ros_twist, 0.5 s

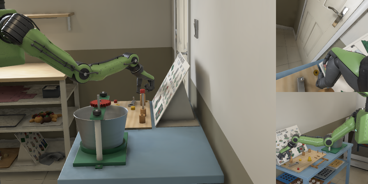R 722 -134 54, 0 0 -100, 100 5 0, 19, tips 17 23 106, 17 70 107, 6 44 75, -10 40 66. Base. Camera -491 -1786 571, 56 79 -24, 81 -58 -3

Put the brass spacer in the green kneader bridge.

twist: {linear: {x: 0.000, y: 0.000, z: -0.028}, angular: {x: 0.00, y: 0.00, z: 0.00}}
gripper: {position: 0.018}
thumb: {thumb_x: 0.000, thumb_y: 0.005, thumb_z: 0.000}
index: {index_x: 0.000, index_y: 0.004, index_z: 0.000}
middle: {middle_x: 0.000, middle_y: 0.000, middle_z: -0.003}
ring: {ring_x: 0.000, ring_y: 0.000, ring_z: -0.003}
cmd_vel: {linear: {x: 0.000, y: 0.000}, angular: {z: 0.000}}
